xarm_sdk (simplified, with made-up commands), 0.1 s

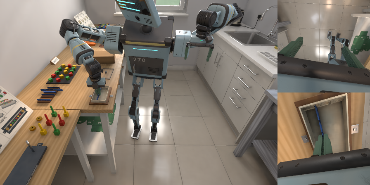R 424 -272 25, -9 -3 -100, -19 98 -1, 3. L 332 320 299, 0 0 -100, 0 -100 0, 110. Base. Camera 1206 154 675, -78 -15 -60, -19 98 1
right.set_servo_cartesian([424.2, -271.7, 24.9, -179.2, -5.4, -169.3])
right.set_gripper_position(19)
left.set_servo_cartesian([331.8, 319.9, 299.1, -180.0, 0.0, 0.0])
left.set_gripper_position(850)
base.move(0.0, 0.0, 0.0)

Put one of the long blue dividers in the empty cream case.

right.set_servo_cartesian([423.8, -271.8, 23.6, -179.2, -5.9, -169.2])
right.set_gripper_position(32)
left.set_servo_cartesian([332.0, 319.8, 299.0, -180.0, 0.0, 0.0])
base.move(-0.1, -0.2, 0.0)
